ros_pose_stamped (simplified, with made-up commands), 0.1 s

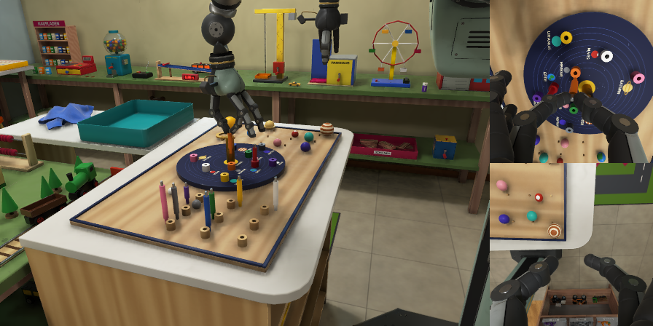R 409 -363 251, 0 0 -100, 10 -100 0, 31, tips 0 -25 145, 23 102 129, 0 23 146, -23 102 129. L 556 63 138, -9 2 -100, 98 -16 -9, 1, tips 0 11 144, 23 -77 145, 0 -7 146, -23 -77 145. Base. Camera 162 891 435, 36 -84 -40, -92 -38 -3
right_pose: {position: {x: 0.4087, y: -0.3627, z: 0.2514}, orientation: {x: -0.999, y: -0.049, z: 0.000, w: 0.001}}
right_gripper: {position: 0.0310}
right_thumb: {thumb_x: 0.0000, thumb_y: -0.0252, thumb_z: 0.1448}
right_index: {index_x: 0.0230, index_y: 0.1019, index_z: 0.1294}
right_middle: {middle_x: 0.0000, middle_y: 0.0234, middle_z: 0.1462}
right_ring: {ring_x: -0.0230, ring_y: 0.1019, ring_z: 0.1295}
left_pose: {position: {x: 0.5559, y: 0.0626, z: 0.1383}, orientation: {x: -0.761, y: -0.648, z: 0.027, w: 0.034}}
left_gripper: {position: 0.0010}
left_thumb: {thumb_x: 0.0000, thumb_y: 0.0112, thumb_z: 0.1445}
left_index: {index_x: 0.0230, index_y: -0.0774, index_z: 0.1451}
left_middle: {middle_x: 0.0000, middle_y: -0.0074, middle_z: 0.1465}
left_ring: {ring_x: -0.0230, ring_y: -0.0771, ring_z: 0.1450}
base: {forward: 0.0000, left: 0.0000, turn_left: 0.000}

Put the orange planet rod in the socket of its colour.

right_pose: {position: {x: 0.4087, y: -0.3625, z: 0.2514}, orientation: {x: -0.999, y: -0.049, z: 0.000, w: 0.002}}
right_gripper: {position: 0.0308}
right_thumb: {thumb_x: 0.0000, thumb_y: -0.0253, thumb_z: 0.1445}
right_index: {index_x: 0.0230, index_y: 0.1022, index_z: 0.1292}
right_middle: {middle_x: 0.0000, middle_y: 0.0233, middle_z: 0.1462}
right_ring: {ring_x: -0.0230, ring_y: 0.1022, ring_z: 0.1292}
left_pose: {position: {x: 0.5559, y: 0.0634, z: 0.1355}, orientation: {x: -0.761, y: -0.648, z: 0.027, w: 0.032}}
left_gripper: {position: 0.0000}
left_thumb: {thumb_x: 0.0000, thumb_y: 0.0049, thumb_z: 0.1419}
left_index: {index_x: 0.0230, index_y: -0.0772, index_z: 0.1452}
left_middle: {middle_x: 0.0000, middle_y: 0.0021, middle_z: 0.1426}
left_ring: {ring_x: -0.0230, ring_y: -0.0772, ring_z: 0.1449}
base: {forward: 0.0001, left: 0.0000, turn_left: 0.000}
